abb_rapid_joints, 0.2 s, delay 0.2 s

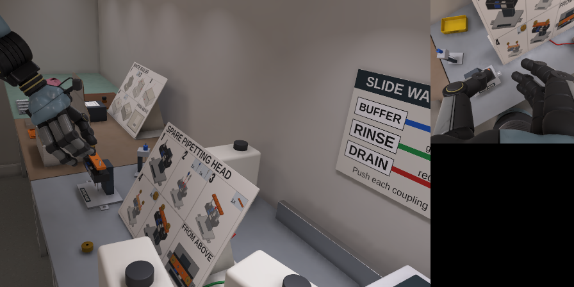R joints 23 16 14 132 48 -5 53, 673 -124 216, 58 -12 -81, -37 -92 -12, 40, tips 0 -33 176, 30 46 178, 0 30 178, -30 46 178. Torso joints 477. Camera 636 -1048 592, 38 85 -37, 92 -37 8
MoveAbsJ [23.4,16.2,13.6,131.6,48.2,-5.5,52.9], vmax, fine, tool0;
g_MoveTo 40.1;
Set_thumb [0.0,-33.0,175.9];
Set_index [30.3,46.2,177.9];
Set_middle [0.0,30.4,178.3];
Set_ring [-30.3,46.1,177.9];
Set_torso [476.6];

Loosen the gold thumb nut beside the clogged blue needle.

MoveAbsJ [11.1,15.9,1.1,130.4,55.7,-0.7,52.7], vmax, fine, tool0;
g_MoveTo 39.7;
Set_thumb [0.0,-33.5,176.1];
Set_index [30.3,46.0,177.8];
Set_middle [0.0,30.4,178.4];
Set_ring [-30.3,46.0,177.8];
